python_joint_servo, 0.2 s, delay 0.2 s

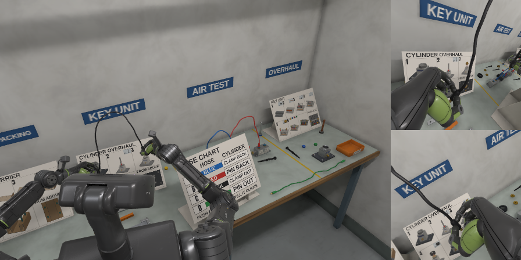R joints 56 25 -38 99 33 -63 95, 640 -53 361, 38 79 -48, 90 -43 0, 1, tips 18 35 106, 20 58 107, 6 45 62, -11 44 55, -22 42 50. L joints 72 54 -68 94 92 -38 51, 587 142 303, 1 -79 -61, -100 -1 0, 2, tips 18 -35 106, 19 -57 107, 7 -45 62, -10 -44 56, -23 -42 50. Torso joints 472. Base. Camera -362 -125 1055, 84 -15 -52, -21 -98 -5
right.servo_j([0.984, 0.437, -0.660, 1.724, 0.569, -1.101, 1.653])
right.gripper.move(0.001)
right.move_thumb(0.018, 0.035, 0.106)
right.move_index(0.020, 0.058, 0.107)
right.move_middle(0.006, 0.045, 0.062)
right.move_ring(-0.011, 0.044, 0.055)
right.move_little(-0.022, 0.042, 0.050)
left.servo_j([1.257, 0.939, -1.184, 1.637, 1.611, -0.663, 0.889])
left.gripper.move(0.002)
left.move_thumb(0.018, -0.035, 0.106)
left.move_index(0.019, -0.057, 0.107)
left.move_middle(0.007, -0.045, 0.062)
left.move_ring(-0.010, -0.044, 0.056)
left.move_little(-0.023, -0.042, 0.050)
torso.move(0.472)
base.move(0.000, 0.000, 0.000)

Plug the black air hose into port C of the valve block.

right.servo_j([0.984, 0.437, -0.661, 1.724, 0.567, -1.101, 1.653])
right.gripper.move(0.000)
right.move_thumb(0.019, 0.043, 0.102)
right.move_index(0.021, 0.049, 0.102)
right.move_middle(0.006, 0.046, 0.061)
right.move_little(-0.022, 0.042, 0.051)
left.servo_j([1.256, 0.938, -1.185, 1.638, 1.608, -0.662, 0.892])
left.gripper.move(0.000)
left.move_thumb(0.019, -0.043, 0.102)
left.move_index(0.021, -0.048, 0.101)
left.move_middle(0.007, -0.046, 0.061)
left.move_little(-0.022, -0.042, 0.051)
